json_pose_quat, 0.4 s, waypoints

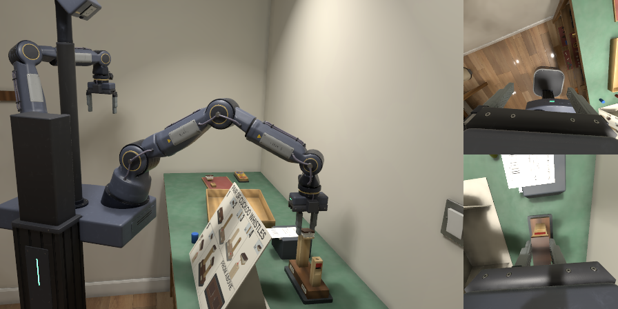R 31 -779 159, 0 0 -100, 39 -92 0, 33. L 417 156 427, 0 0 -100, 0 -100 0, 110. Base. Camera -1101 -784 671, 95 21 -24, 23 -97 4
{"right": {"position": [0.031, -0.779, 0.159], "rotation": [0.001, 0.980, 0.200, 0.001], "gripper": 0.033}, "left": {"position": [0.417, 0.156, 0.427], "rotation": [0.000, -1.000, 0.000, 0.001], "gripper": 0.110}, "base": [0.000, 0.000, 0.000]}

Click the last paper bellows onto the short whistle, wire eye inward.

{"right": {"position": [0.031, -0.779, 0.158], "gripper": 0.059}, "left": {"position": [0.417, 0.155, 0.427]}}
